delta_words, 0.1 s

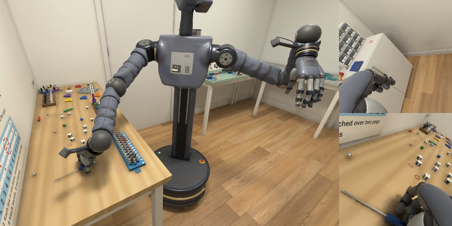R -342 530 498, -19 98 -9, -68 -6 73, 12, tips 17 28 106, 18 66 108, 6 44 74, -10 40 66, -22 39 59. L 448 210 547, 0 100 0, 25 0 97, 96, tips 15 12 123, 21 -106 124, 4 -106 125, -13 -107 122, -28 -104 102. Base. Camera 530, 1 47 89, 100 -3 0

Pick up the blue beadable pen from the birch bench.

R down 5 open 1t500500500i500500500m500500500l500500499 L right 0 B500500500
